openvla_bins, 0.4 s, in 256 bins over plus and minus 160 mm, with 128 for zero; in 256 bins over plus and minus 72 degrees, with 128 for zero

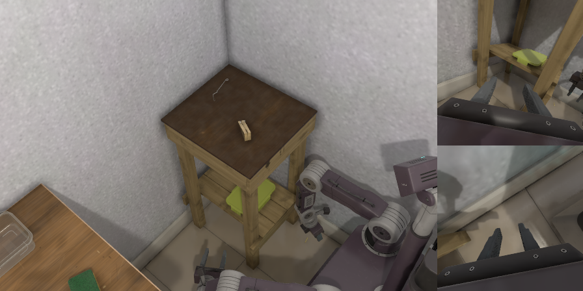R 430 391 2126, 34 52 78, 47 63 -62, 39. L -12 429 1918, 18 -54 82, 98 8 -16, 60. Camera 2053, -8 -63 -77

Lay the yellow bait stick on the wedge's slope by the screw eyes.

119 135 150 133 147 166 97 128 128 128 128 128 128 139
